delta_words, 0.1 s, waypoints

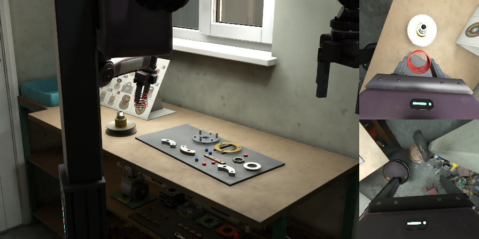R 315 239 857, 0 100 0, 33 0 -94, 110. L -157 498 1804, -22 97 11, 40 -1 92, 57. Base. Camera 1466, 0 31 95, 100 0 0

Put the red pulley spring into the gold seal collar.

R right 0 L left 76 up 2 away 42 cw 5 close 10 B500500500
